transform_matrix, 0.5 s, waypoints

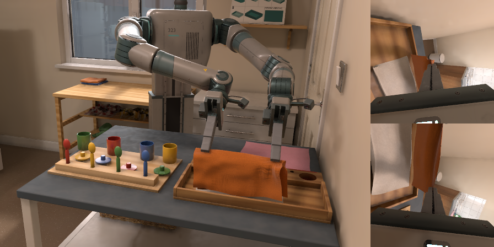R 880 -121 142, 72 -40 -56, 49 -28 83, 2. L 974 43 141, 72 -40 -56, 49 -27 83, 2. Base. Camera 1738 -414 505, -92 25 -30, 25 97 3
right matrix: 0.485 0.492 0.723 0.880 0.874 -0.276 -0.399 -0.121 0.004 0.826 -0.564 0.142; gripper: 0.002
left matrix: 0.484 0.494 0.722 0.974 0.875 -0.271 -0.401 0.043 -0.003 0.826 -0.564 0.141; gripper: 0.002
base: 0.000 0.000 0.000

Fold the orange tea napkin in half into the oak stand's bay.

right matrix: 0.485 0.484 0.728 0.888 0.874 -0.271 -0.402 -0.126 0.003 0.832 -0.555 0.141; gripper: 0.004
left matrix: 0.480 0.489 0.728 0.983 0.877 -0.269 -0.398 0.039 0.001 0.830 -0.558 0.140; gripper: 0.005
